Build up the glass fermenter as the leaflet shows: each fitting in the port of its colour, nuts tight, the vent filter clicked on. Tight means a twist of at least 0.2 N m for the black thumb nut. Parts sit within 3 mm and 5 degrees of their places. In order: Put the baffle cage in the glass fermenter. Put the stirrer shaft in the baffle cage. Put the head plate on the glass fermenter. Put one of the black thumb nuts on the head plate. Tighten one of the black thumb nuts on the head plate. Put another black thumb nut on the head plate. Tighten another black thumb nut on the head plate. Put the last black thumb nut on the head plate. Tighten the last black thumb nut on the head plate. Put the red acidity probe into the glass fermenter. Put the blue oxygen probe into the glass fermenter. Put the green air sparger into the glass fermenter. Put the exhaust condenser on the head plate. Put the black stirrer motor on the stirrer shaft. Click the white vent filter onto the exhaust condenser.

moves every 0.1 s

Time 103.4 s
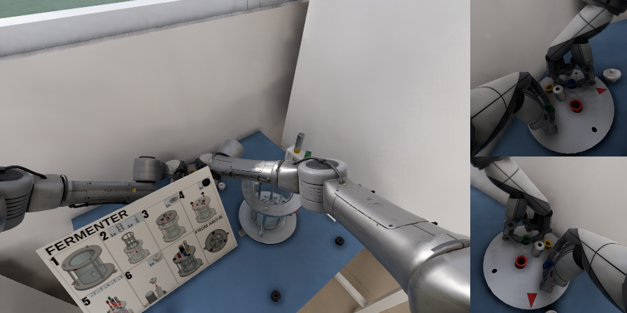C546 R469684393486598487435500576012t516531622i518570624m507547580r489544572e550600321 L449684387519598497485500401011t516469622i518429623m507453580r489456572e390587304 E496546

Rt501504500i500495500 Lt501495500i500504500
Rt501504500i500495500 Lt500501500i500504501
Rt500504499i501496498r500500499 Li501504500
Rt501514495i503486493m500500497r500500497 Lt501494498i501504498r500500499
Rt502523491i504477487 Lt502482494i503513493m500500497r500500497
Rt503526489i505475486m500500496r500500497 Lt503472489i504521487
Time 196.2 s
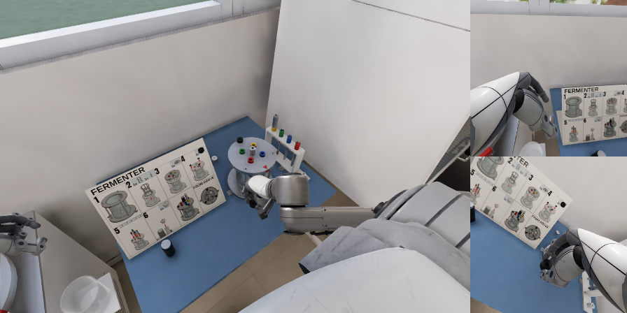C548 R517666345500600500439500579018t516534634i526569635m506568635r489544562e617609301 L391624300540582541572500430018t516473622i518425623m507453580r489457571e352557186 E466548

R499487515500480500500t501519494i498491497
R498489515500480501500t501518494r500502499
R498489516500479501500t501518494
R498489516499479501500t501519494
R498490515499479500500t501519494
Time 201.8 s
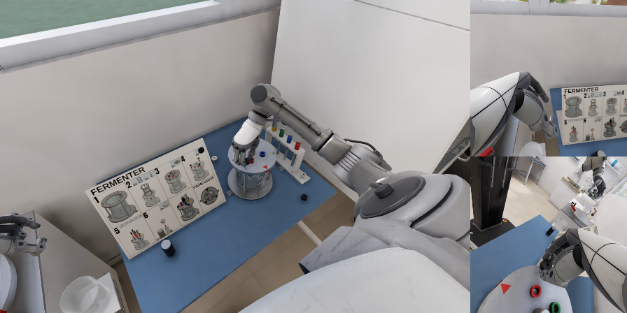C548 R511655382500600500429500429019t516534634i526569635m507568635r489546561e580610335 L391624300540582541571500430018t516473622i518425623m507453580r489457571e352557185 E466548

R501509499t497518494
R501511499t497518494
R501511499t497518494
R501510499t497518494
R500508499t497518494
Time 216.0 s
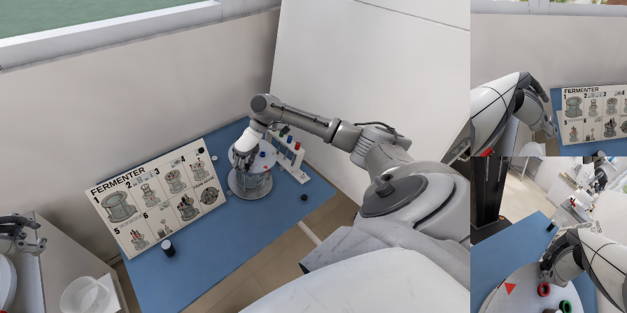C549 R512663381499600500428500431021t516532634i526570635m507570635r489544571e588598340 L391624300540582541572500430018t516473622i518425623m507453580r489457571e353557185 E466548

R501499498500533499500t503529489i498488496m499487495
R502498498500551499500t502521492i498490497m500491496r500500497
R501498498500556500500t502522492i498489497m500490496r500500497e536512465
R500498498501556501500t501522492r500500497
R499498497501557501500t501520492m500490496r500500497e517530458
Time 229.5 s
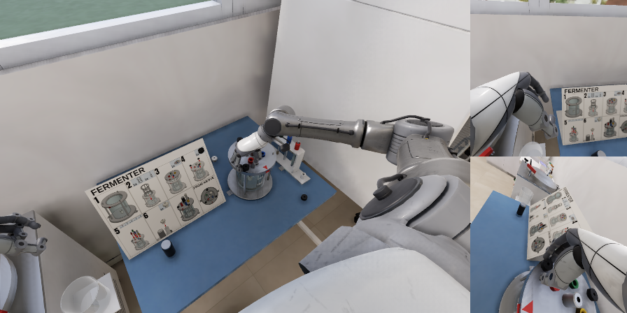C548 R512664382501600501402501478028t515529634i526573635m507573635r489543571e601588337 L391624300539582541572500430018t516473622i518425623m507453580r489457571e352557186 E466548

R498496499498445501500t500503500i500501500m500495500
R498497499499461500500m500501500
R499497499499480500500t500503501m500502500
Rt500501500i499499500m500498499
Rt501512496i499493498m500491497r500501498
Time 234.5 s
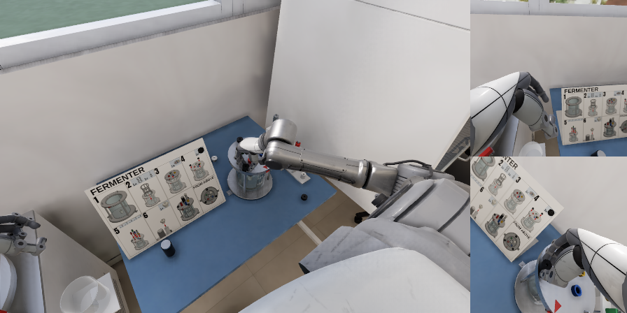C548 R511662381500600499429501570018t516534634i525569635m506567635r489544563e604611316 L391624300540582541571500430018t516473622i518425623m507453580r489457571e352557185 E466548

R499499499501558499500t500511497i499495499r500501498
R499498499501558499500t500512497m500495498
R499498499501557499500t501516495i499493498m499494497r500502499
R499499499501557498500t501518494m499493497
R499499499500548498500t500510497i499496499m500496499e437519500
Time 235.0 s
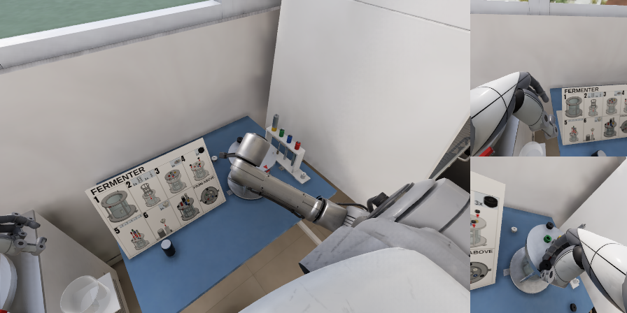C548 R512662381499600500521501598019t516533634i526568635m506567634r489546560e575636305 L391624300540582541572500430018t516473622i518425623m507453580r489457571e352557186 E466548

R499498499500529498500t500501500i500501500m501500500r500499500
R500498500500512499500t500499500m501501500
Rt500499500i500501500
Rt500499500i500501500m500501500
Rt500499500i500502500m500501500
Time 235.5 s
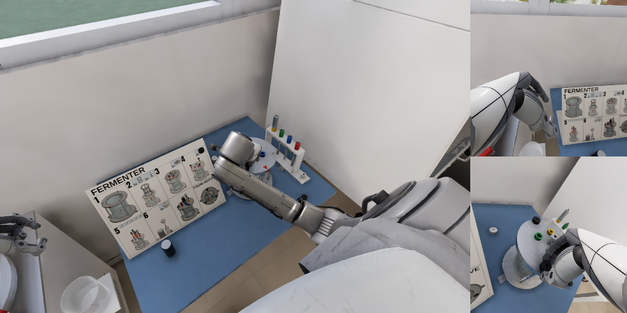C548 R511663381500600500546500589023t515531634i525570635m507569635r489545561e565638305 L391624300540582541571500430018t516473622i518425623m507453580r489457571e352557186 E466548

Rt499496500i500505500m500505500
R501500499500498499500t499495500m500507500r500499505
R501500499500480500500r500499506
R502500500500459500500m500502500r500500507
R503499500500447501500r500499506e566473507
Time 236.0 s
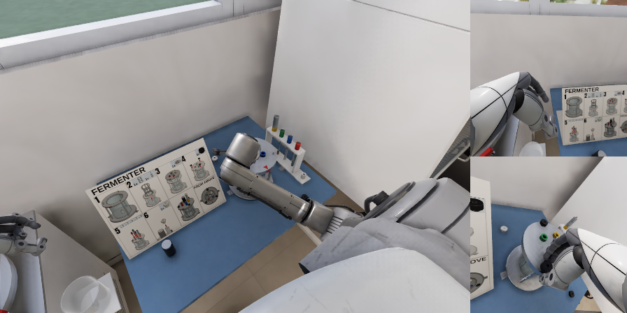C548 R511663381501600500520500598033t514526634i525575635m507574634r489544566e575636305 L391624300540582541571500430018t516473622i518425623m507453580r489457571e353557186 E466548

R504499500500443501500m500502501
R503499499500443501500r500499503
R501499499500443502500
R500499500499443502500
R501498500499443502500
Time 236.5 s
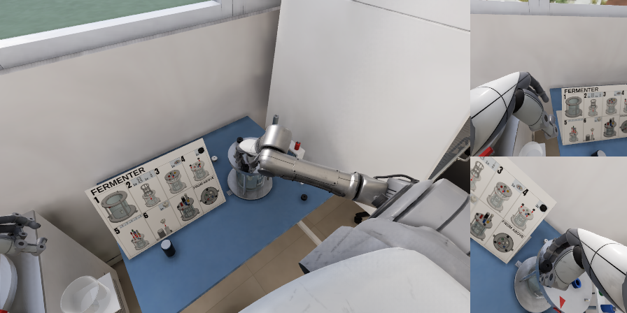C548 R511663381502600500436501577034t514526634i525575635m507576635r490543571e603612316 L391624300540582541571500430018t516473622i518425623m507453580r489457571e352557186 E466548

R502497500499444502500
R503497501499446502500t500501500m500499500e498441546
R502497502499448502500t501505500i500496500m500495500
R500497501498447501500
R499496500498445501500t501505500i500496500m500495500
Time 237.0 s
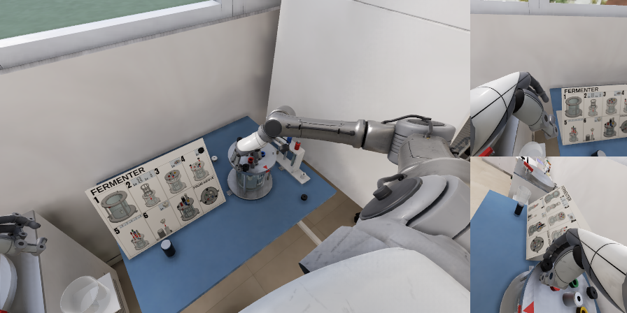C548 R512663382501600501402502482027t515529634i526573635m507572635r489543571e601588337 L391624300540582541572500430018t516473622i518425623m507453580r489457571e352557186 E466548

R498496499498444501500t501504500i500501500m500495500
R499496498499458501500t500504499i500498500m500497499
R499497498499478500500t501516495i499492498m500492496r500500498
R501499498499508499500t503528489i498485496m499487494r500500497
R501498498499535499500t502526490m499488495r500500497
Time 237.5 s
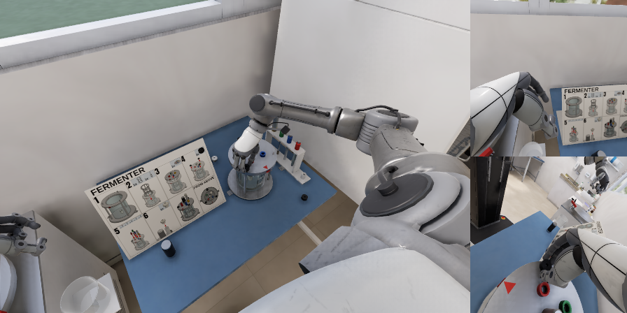C549 R512663381500600500424500435019t516534633i525570635m507568634r490544569e590589343 L391624300540582541571500430018t516473622i518425623m507453580r489457571e353557185 E466548

R502498498500551500500t503528489i498487496m499488495r500500497
R502498498501554500500t502527489r500500497
R500499497501555501500t502526490m500489495r500500497e530515468
R498498497501555501500t501523491i498488496m500489495r500500497e520546454
R499498497501557502500t501521492i498489496m500491496r500501497e506565447
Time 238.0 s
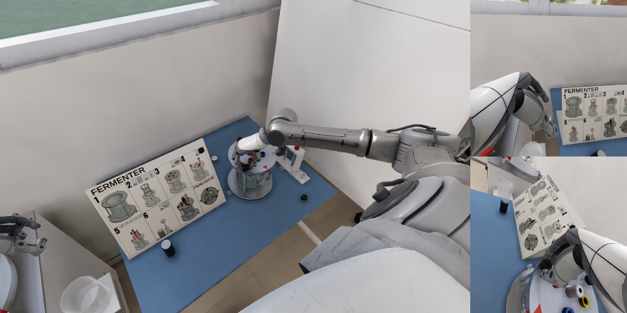C548 R512663381502600499402502522018t516534633i525569635m506568634r490544565e606595328 L391624300540582541571500430018t516473622i518425623m507453580r489457571e352557185 E466548

R499498498501557501500t501520493i499491497m500492497r500501497
R499498499502557500500t500518493i499492497m500493497e472569454
R499498499502558500500t500517494r500501498
R499498499502558500500t500518494
R499498500501558499500t500520493i498491497m500492497r499501499
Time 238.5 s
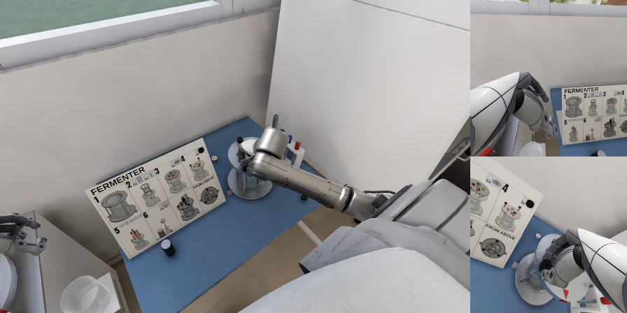C548 R512663381500600499456501590018t516534633i526570634m506568634r489545561e592627307 L391624300540582541572500430018t516473622i518425623m507453580r489457571e352557186 E466548

R499498500501558499500t501523491i498489497m500491496r499502499
R499498500501557499500t501523491i498490497e428526496
R499498500501545499500t500511497i499495499m500496499r501500500
R500498500501525498500t500499500i500501500m499500500
R501498500500496499500m499500500
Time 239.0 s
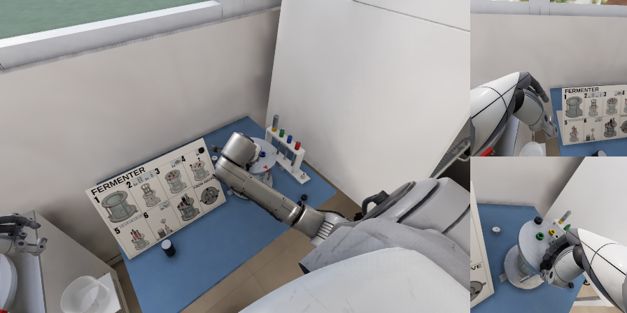C548 R512663381500600500544500590020t516533633i525569635m506569635r489546561e565639303 L391624300540582541572500430018t516473622i518425623m507453580r489457571e353557186 E466548

R502498500500468499500t500499500i500502500m500500499r500499500e540488505
R503499500500450500500m501500500
R503499500500444501500t500499500i500502500m501501500
R502499500500443501500t500497500i500503500m500504500
R501498500500443502500i500502500e560450525
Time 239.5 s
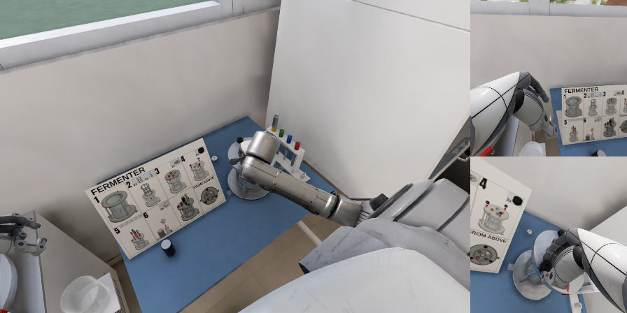C548 R511663382502600500467501595025t515530634i525572635m506571635r489545561e590628307 L391624300540582541571500430018t516473622i518425623m507453580r489457571e352557186 E466548

R501498500500443502500
R501498499499443502500t500498500m500502500r500499505
R502498499499443502500t500498500i500501500r500499506
R502497501499444502500t500499501i500502501m501501501r500499510e504437548
R503497502499445502500t500503501i500499501m501497501r500499507
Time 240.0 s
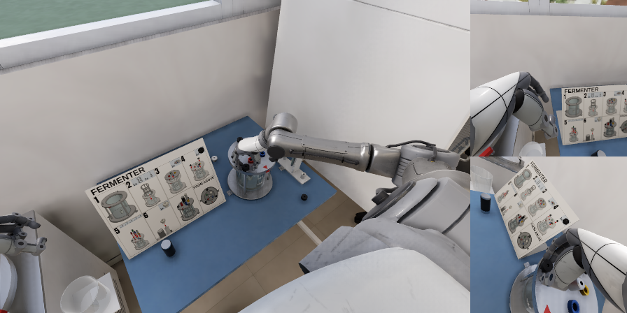C548 R512663381502600501403502523031t515527634i525574635m506574635r489544567e606596328 L391624300540582541571500430018t516473622i518425623m507453580r489457571e352557186 E466548

R500497501498444502500i500497501
R499496500498443501500t501505500i500495500m500495500
R498496499498443501500t500501500i500499500m500499500
R499497499499455501500t501511497i499495498m499495498r500500499
R499497499499475500500t502522493i499489497m499490496r500500497
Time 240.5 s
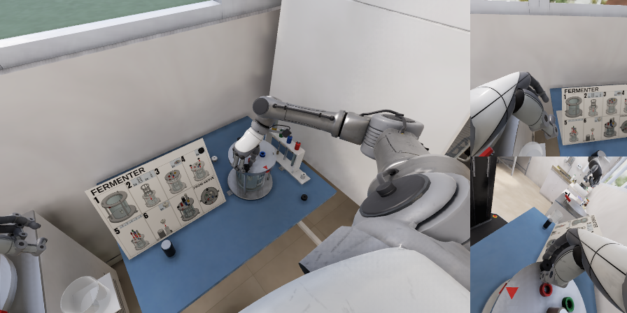C549 R512663382499600501424500435022t515532634i525571635m507570635r490543571e590590342 L391624300540582541572500430018t516473622i518425623m507453580r489457571e353557185 E466548

R501498498499491499500t503530488i498485495m499485494
Rt503530488i498484495r500500497
Rt503528488i498485495r500500497
Rt502527490m500488495r500500497
Rt502524491i498487496m500489496r500500497
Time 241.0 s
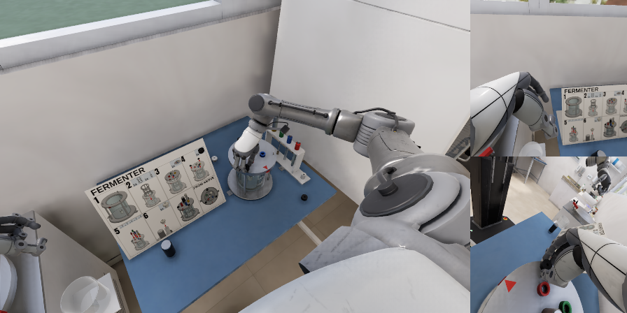C549 R512663382500600500429500430018t516535633i526569635m506568634r490543566e588590344 L391624300540582541572500430018t516473622i518425623m507453580r489457571e353557185 E466548

R500498498500514500500t501521493i498489497m500491497r500500497
R500498498500535500500t501518494i499491497m500492497r500501497
R501498498500550500500t500516495i499492498m500494497r500501497
R502499498501556500500t500514496i499494498m500495498
R501499498501556501500t500512497r500501498e533513467
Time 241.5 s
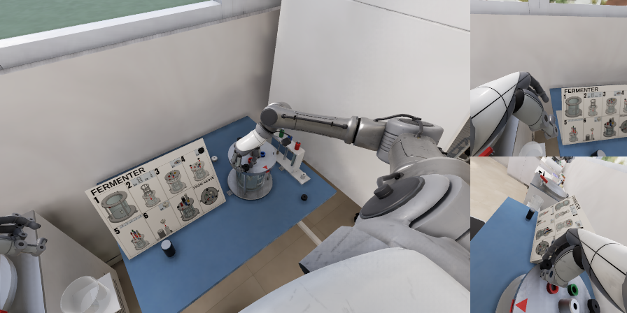C548 R512663382502600500402502482019t516534634i526569635m507570635r490544562e601589336 L391624300540582541571500430018t516473622i518425623m507453580r489457571e352557185 E466548

R499498498501555502500t500512496e522536459
R499498500501556502500t500513496m500490497r499502499e507555453
R499499500502557501500t500515496i499493499
R500499499502558500500t501517495
R499499498502558500500t501518494i498492498
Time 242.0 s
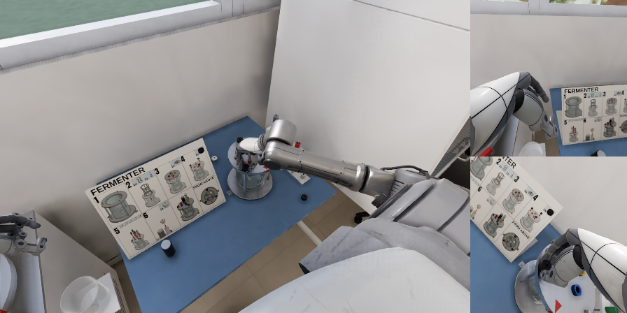C548 R511663381500600499430501571018t516534634i526568635m507568635r489546560e602614314 L391624300540582541571500430018t516473622i518425623m507453580r489457571e352557186 E466548

R499499499502558499500t500515495i498494498m500494497
R499499499501558499500t500512497i498496499m500494498
R499499499501558499500t500510498m500497499
R499499500501558498500t500510498
R499499499501547498500t500506498i500498499m500498499
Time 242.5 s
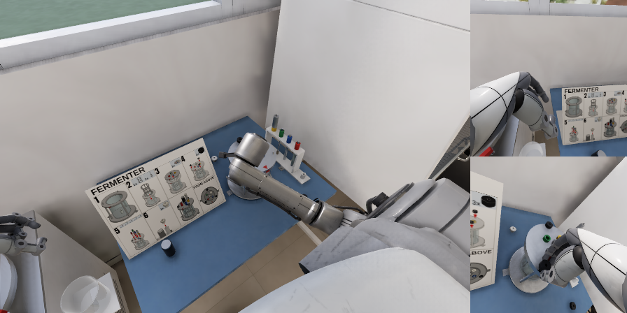C548 R512663382499600500523501597020t515532635i526569636m507567635r489546560e572637303 L391624300540582541572500430018t516473622i518425623m507453580r489457571e352557186 E466548

R499499499500527498500t500501499i501500500m500501500
R500499499500499499500i500501500m500501500e501498504
R502499500500470499500t500499500i500501500e538488505
R503500499500451500500i500502500m500500499
R503499499500445501500t500499500i500502500m500501500e567470510
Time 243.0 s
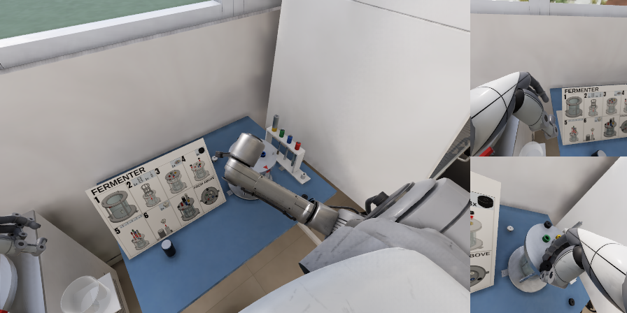C548 R511663381501600500518500598023t515531634i526570635m507570635r489546560e577635304 L391624300540582541571500430018t516473622i518425623m507453580r489457571e353557185 E466548

R502499500500443501500t499496500i500505500m500505500
R501499500500443501500t499495500i499505500m500506500r500498505
R501498500500443502500m500504500r501497507
R501498500499443502500r501497507
R502498500499444502500t501506500i500495500m500495500r500499507
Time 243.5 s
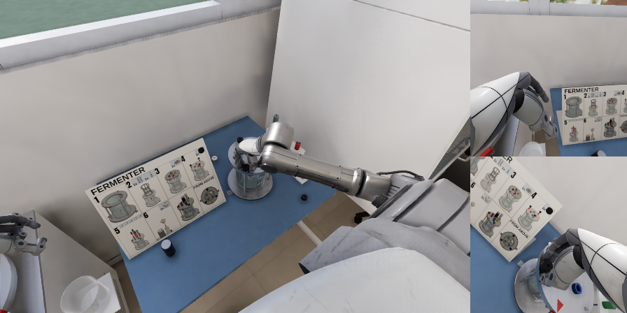C548 R511663381503600500420502560033t515526634i525576635m507576635r489543567e604610318 L391624300540582541571500430018t516473622i518425623m507453580r489457571e352557186 E466548

R502497501499446502500t502509500i500491500m500492500e507437547
R502497502499447502500t502511500i500489500m500489500
R501497501498445502500t500503499i500498499m500499499
R500497500498444501500t501516495i499492497m499494497r500500498
R500497499498443501500t503529487i497483493m499487493r500500497
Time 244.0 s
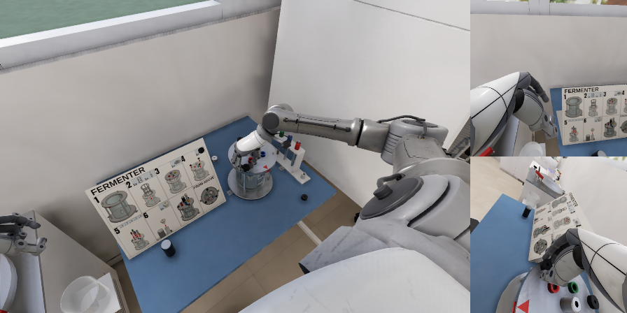C549 R512663382501600501405501469020t516534634i526570635m507570635r489543571e599589337 L391624300540582541572500430018t516473622i518425623m507453580r489457571e353557185 E466548

R499496499499452501500t504536483i497480493m499482492
R499496499499471501500t504535483i497480492r500500497
R499496498499498500500t504535484i497478492m500482492r500500497
R500496498499528499500t504535484r500500497
R500497498500548499500t504535483i496479492r500501497
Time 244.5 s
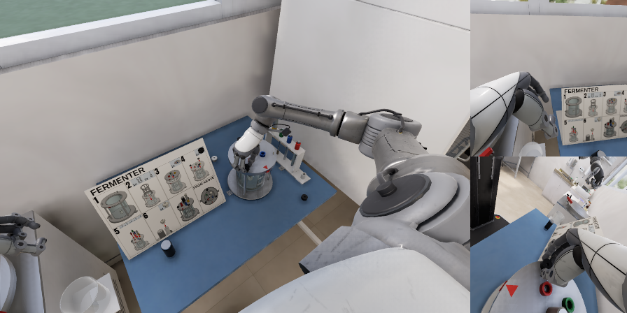C549 R512663381500600500417500444017t516535634i527568635m507569635r489543566e593590341 L391624300540582541571500430018t516473622i518425623m507453580r489457571e353557185 E466548

R501497498501556500500t504536483i496481493r500501497
R500497498501557501500t504536483r500501497e533513467
R499497498501558501500t504536483r500501497e523535458
R499497498501558501500t504536483
R499497499501559501500t504536483r500501498e492564451
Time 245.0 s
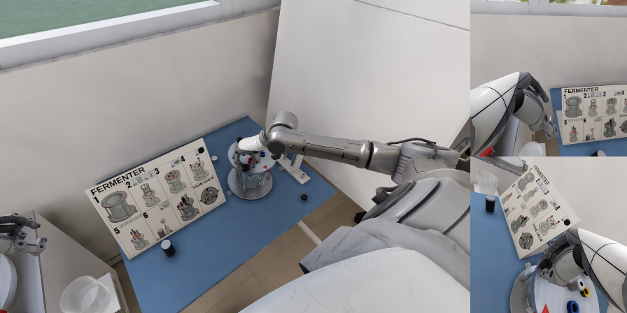C548 R512663381502600499407502538017t516535634i528566635m508570635r489545562e606600324 L391624300540582541571500430018t516473622i518425623m507453580r489457571e352557185 E466548

R499497500502559501500t504536483m498480491r500501499
R500497502502560500500t504536483i496487495m497478490
R502497504502560499500t504535483m497477489
R504497505502559499500t504534483i497492496m498476488
R507498505502559498500t504534483i498492497m499472487
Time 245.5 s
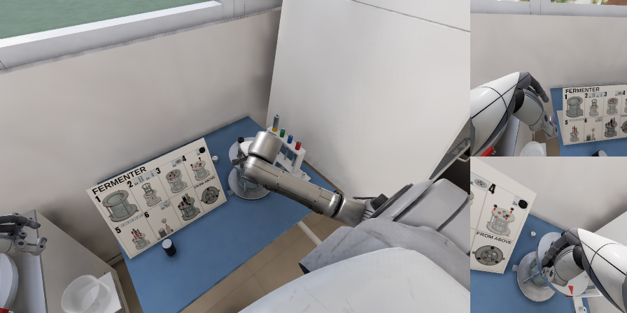C548 R510663381498600499483501598009t517539633i525557632m507573636r489546561e587631306 L391624300540582541572500430018t516473622i518425623m507453580r489457571e354557186 E466548

R509498504501560498500t503534484i499495499e428528495
R510498502500550498500t503532484i500499500e439517501
R511499501500531497500t504533484i499495498m492476490e463507503
R512499499500514497500t503526487i499496498m492478491
Rt502524489i499498499m493479491
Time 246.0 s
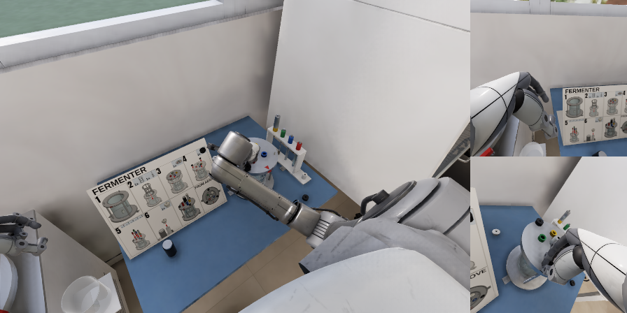C549 R510662381499600501548500588003t517543632i524552631m509573637r489546561e564639303 L393624300540582541571500430018t516473622i518425623m507453580r489457571e355557185 E466548

Rt502522491i500500501m497479492
Rt502519492i500501501m498480492
Rt501518493i500502501m497481493
Rt501511496i500501500m498489496
Rt500501500i500500499m500499500
Rt500500499i500501500m500500499
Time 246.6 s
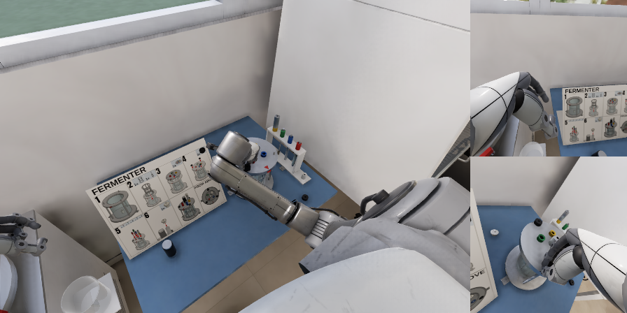C549 R510662381499600501548500588007t517540633i524552630m510574638r489546561e563639303 L392624300540582541571500430018t516473622i518425623m507453580r489457571e354557185 E466548

Rt500500499m500501500
Ri500502501
Rt500501500i500503501m500501500
Rt500498500i501507502m500504499
Rt498490501i501518504m498505498r500498505
Rt498488501i501525505m498502498r500499506
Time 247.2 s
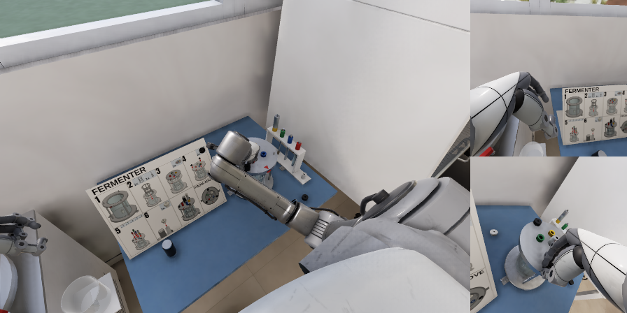C548 R510662381499600501549500587014t516536633i524553630m509579637r489546561e563639304 L392624300540582541571500430018t516473622i518425623m507453580r489457571e354557186 E466548

Ri501529506m498498499r500499506
Rt499497500i502532506m499496499r500499506
R512502501i500533506m499495499
R506503500499496500500t500499500i500515501m500499499r500499503
R502501500499487500500i499503501
